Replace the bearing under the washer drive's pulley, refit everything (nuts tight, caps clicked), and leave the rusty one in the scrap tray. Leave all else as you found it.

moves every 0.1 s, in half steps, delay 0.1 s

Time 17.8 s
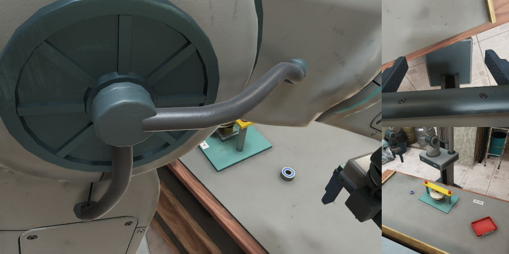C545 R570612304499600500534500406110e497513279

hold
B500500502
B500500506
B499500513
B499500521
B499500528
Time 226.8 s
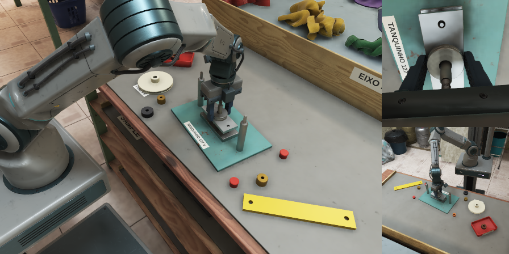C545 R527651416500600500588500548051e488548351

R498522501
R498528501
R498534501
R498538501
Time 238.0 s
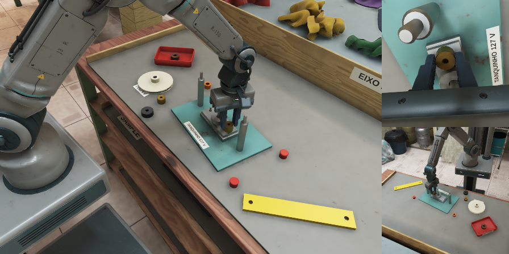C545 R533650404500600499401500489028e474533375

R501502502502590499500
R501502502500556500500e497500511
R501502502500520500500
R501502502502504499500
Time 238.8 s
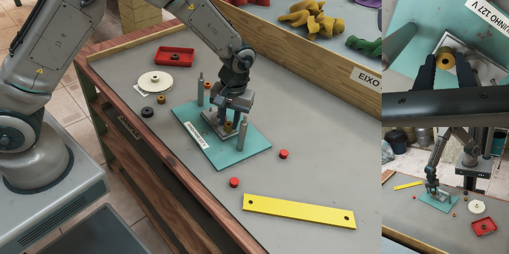C545 R533650404500600499409500541028e473533379

hold
R499498498
R500496500502492499500
R500496500500458500500
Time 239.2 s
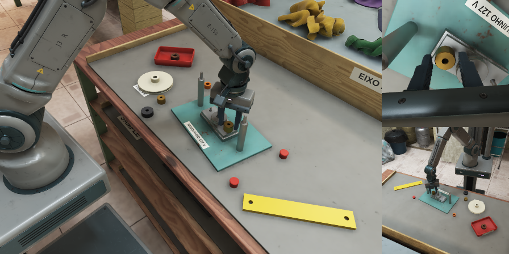C545 R533650404500600499409500540037e473533379

R500498500500424500500
R500500500500406500500
R499500498500402500500
R500500500500402500500
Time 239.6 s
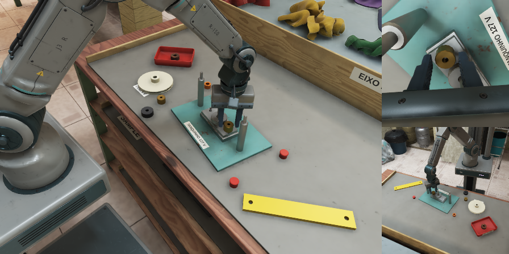C545 R533650404500600500400500494037e474533375

R500500500500402500500e515508464
R500502500500402500500
R499500498500404500500
R500500500500404500500e511512467
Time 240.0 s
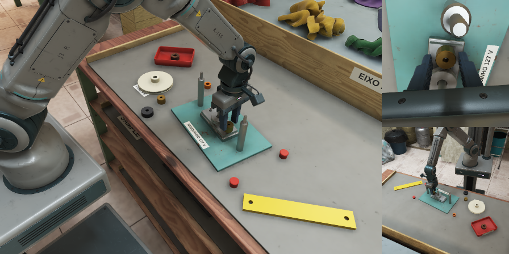C545 R533650404500600500429500429037e477534368

R500500500499410498500
R500500500499442498500
hold
hold
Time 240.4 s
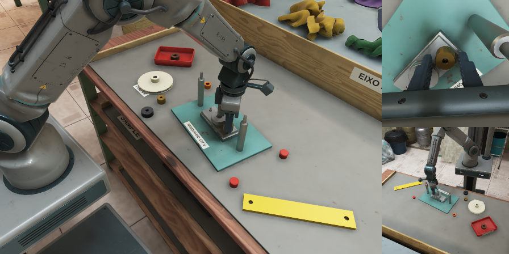C545 R533650404501600500484500401037e478536362

R500500500501500502463
hold
hold
hold
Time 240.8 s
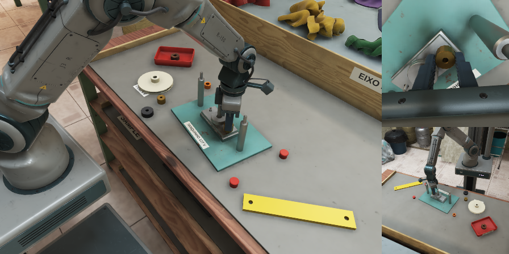C545 R533650404500600500484500401028e478536362

R500500500500508500500
R500500500500542500500e497496511
R500500500500576500500
R500500500500594500500
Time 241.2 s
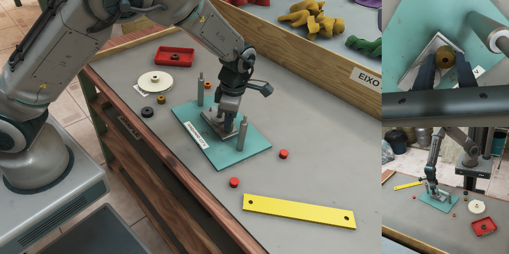C545 R533650404500600500464500407028e478536363

R500500500500598500500e490492530
R500500500500598500500
R500500500501598502500
R500500500501598502500
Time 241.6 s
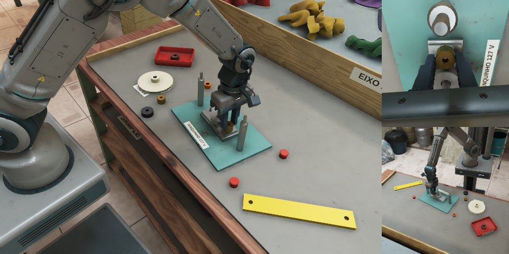C545 R533650404500600500411500454028e476534370

R500500500500596500500
R500500500500596500500e491496528
R500500500501590502510
R500500500501558502508
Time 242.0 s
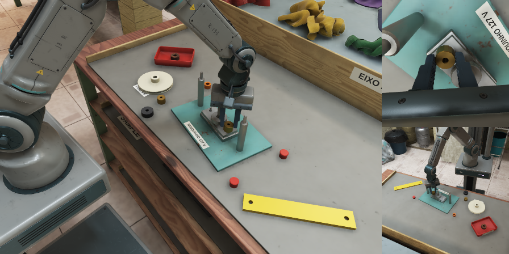C545 R533650404500600500405500531034e473532378

R500500500500522500500
hold
R500500500500492500500
R500500500500458500500
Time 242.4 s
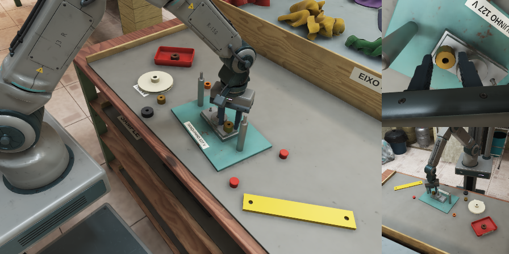C545 R533650404500600500408500540036e472532379

R500500500500422500500
R499500498500406500500e511504466
R500500500500402500500
R500500500500402500500
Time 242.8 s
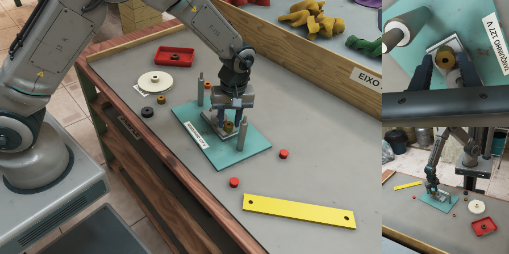C545 R533650404500600500401500485036e474533375

R498500501500404500500
R498500501500404500500e513508465
R500500500500402500500
R502500499500402500500
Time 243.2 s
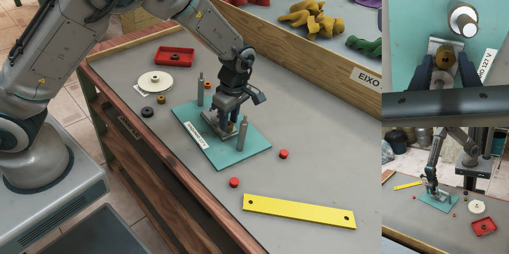C545 R533650404500600500436500423036e476534368

R500500500500410500500
R500500500500444500500e508508479
R500500500500478500500
hold
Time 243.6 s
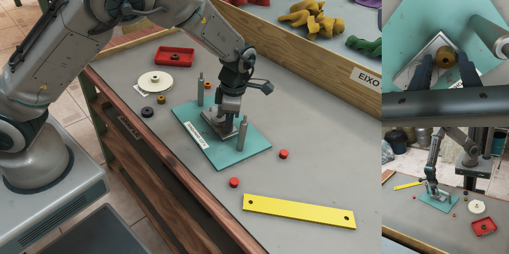C545 R533650404500600500483500401036e479536362

R498500501500502500464
hold
hold
hold
R500500500500506500500
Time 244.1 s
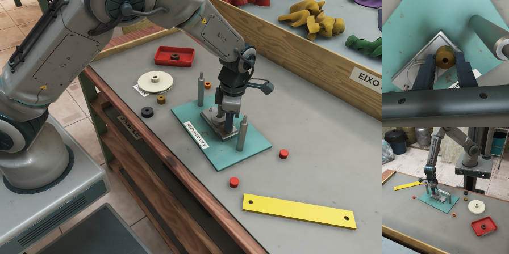C545 R533650404500600500483500401028e479536362

R500500500500540500500
R500500500500576500500
R500500500500594500500e488490529
R500500500500598500500
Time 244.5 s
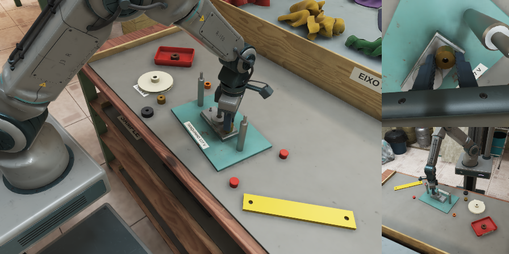C545 R533650404500600500456500410028e478535365

R500500500500598500500
R500500500500598500500
R500500500500598500500e491494528
R500500500500596500500
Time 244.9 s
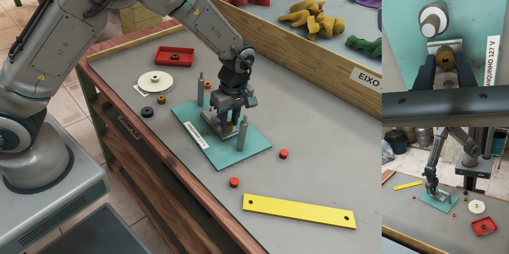C545 R533650404500600500404500471028e474533374

R500500500502596501500
R500500500501592502500
R500498500500558500500
hold
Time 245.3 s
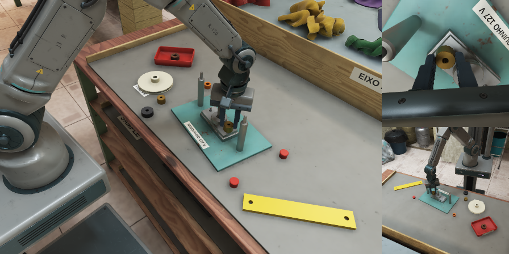C545 R533650404500600500407500537028e472532379

hold
R500498500500500500500
hold
R500498500500500500510
R500498500500500500509
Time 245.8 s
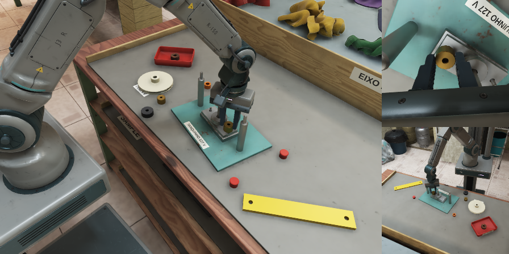C545 R533650404500600500409500540028e472532379

hold
hold
R500502500500492500500
R500502500500460500500
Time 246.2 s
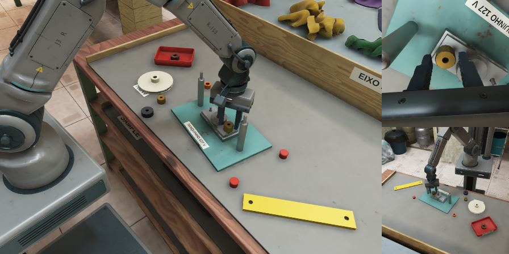C545 R533650404500600500408500538037e472532379

R500500500500424500500e510504470
R500498500500406500500
R499500498500402500500
R498500501500402500500
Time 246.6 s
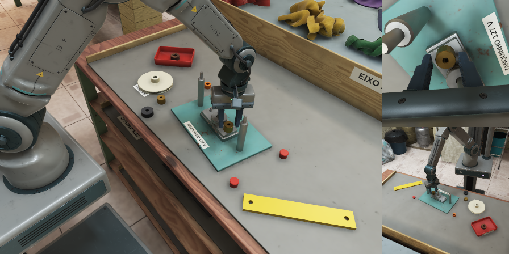C545 R533650404500600500401500485037e474533375

R500500500498402501500e513508465
R500500500498402501500
R500500500500404500500
R501500502500404500500
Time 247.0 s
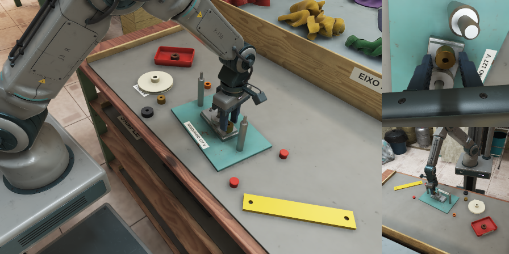C545 R533650404500600500443500418037e477535366

R500500500500410500500
R500500500500442500500e509508474
hold
hold
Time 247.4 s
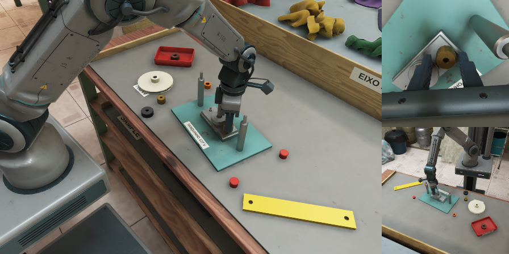C545 R533650404500600500483500401037e479536362

R500502500500500500463
hold
hold
hold
R500500500500508500500
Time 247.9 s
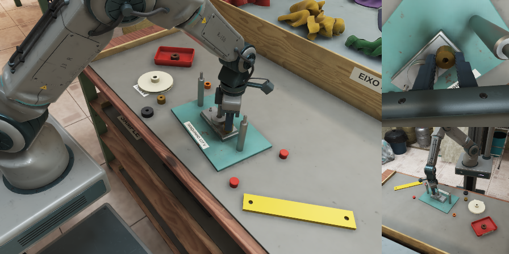C545 R533650404500600500484500401027e479536362

R500500500500542500500
R500500500502576499500
R500500500502594499500
R500500500502598499500
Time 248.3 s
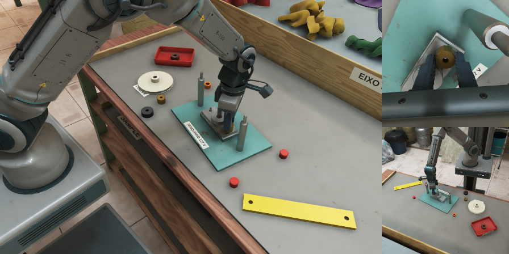C545 R533650404500600500456500410027e478535365

R500500500502598499500e489494526
R500500500502596499500
R500500500502596499500
R500500500502598499500
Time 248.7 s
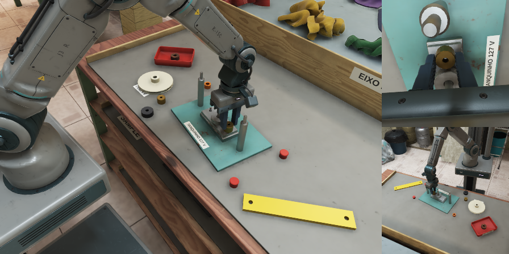C545 R533650404500600499407500462027e475534372

R500500500500598500500e490494528
R500500500500590500510
R500500500500558500509
hold
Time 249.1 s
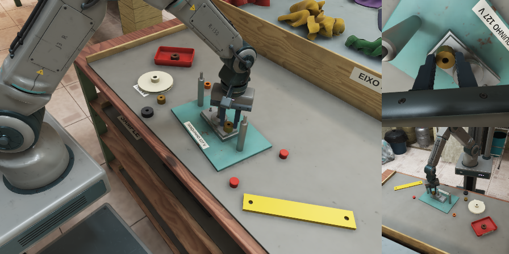C545 R533650404500600500405500531033e473533378

hold
R500500500500492500500
R500500500500460500500
R500500500499422498500
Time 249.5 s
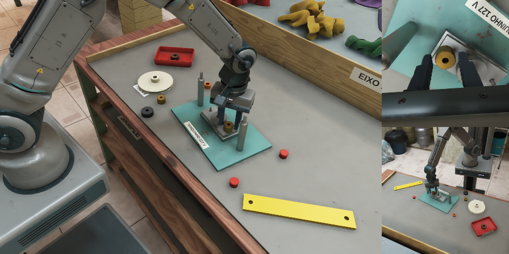C545 R533650404500600500408500539036e473533379

R500500500499406498500e511504466
R498500501500402500500
R500500500500402500500
R500500500500402500500
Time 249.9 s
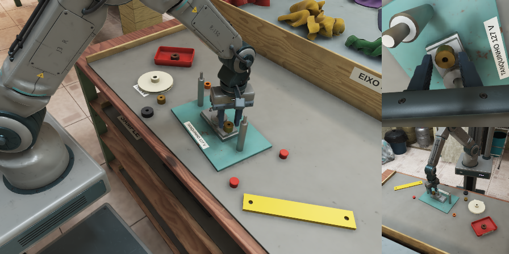C545 R533650404500600500403500476036e475533373

R500500500498402501500
R500500500498404501500e513510467
R500500500500404500500
R500500500500410500500
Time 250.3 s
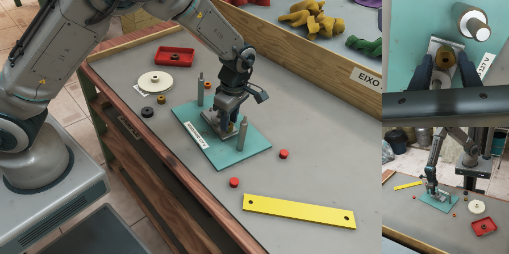C545 R533650404500600500451500413036e478536364

R500500500500442500500
hold
hold
R500500500500500500464
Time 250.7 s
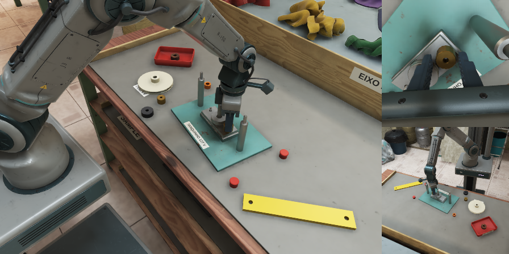C545 R533650404500600500484500401036e479536362

hold
hold
hold
R500500500500508500500
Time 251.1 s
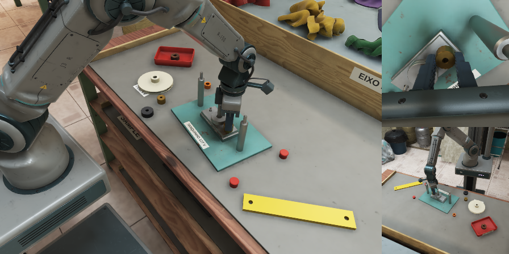C545 R533650404500600500484500401027e479536362

R500500500500540500500
R500500500500576500500e492492521
R500500500500594500500
R500500500502598499500
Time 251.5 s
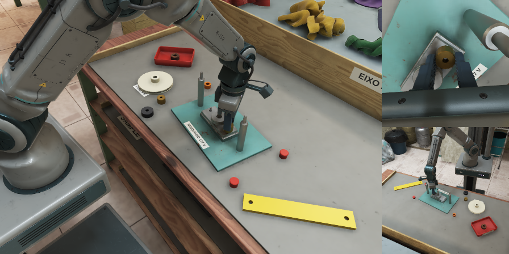C545 R533650404500600500456500410027e478535365

R500500500502598499500
R500500500502598499500e490492528
R500500500502598499500
R500500500502598499500
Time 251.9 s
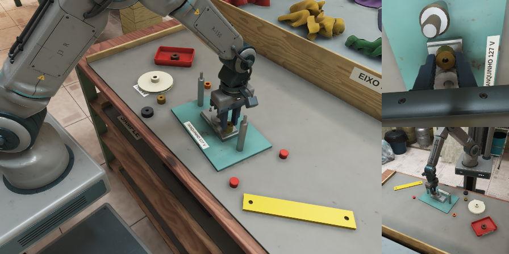C545 R533650404500600500407500462027e475534372

R500500500500596500500
R500500500500590500500e490498524
R500500500500558500500
hold
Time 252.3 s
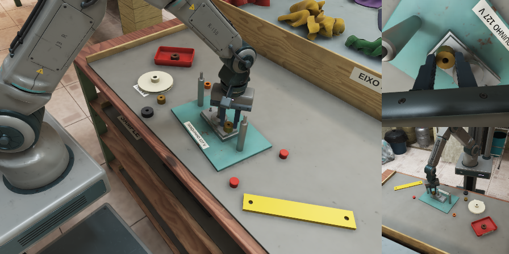C545 R533650404500600499407500537027e473533379

hold
hold
R500500500500500500510
R500500500500500500509
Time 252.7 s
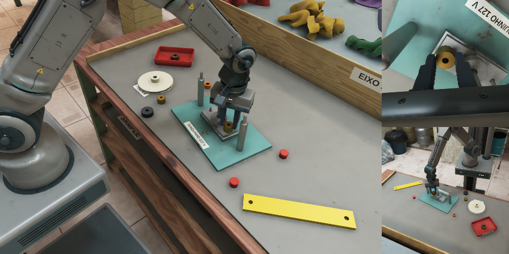C545 R533650404500600499408500540027e473533379

hold
hold
R500500500500478500500
R500500500500440500500
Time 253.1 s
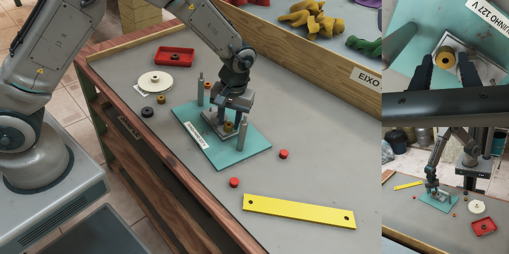C545 R533650404500600499406500535036e473533378

R500500500500412500500
R500500500500404500500
R500500500500402500500e512504463
R498500501500402500500
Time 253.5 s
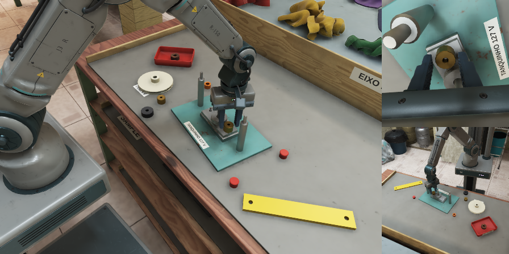C545 R533650404500600500403500477036e474533374

R500500500500402500500
R498500501500402500500
R500498500500404500500e512510463
R500500500500404500500
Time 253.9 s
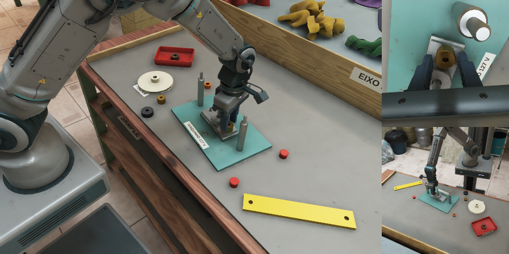C545 R533650404500600500451500413036e477535365

R500500500500424500500
R500500500500462500500
hold
hold
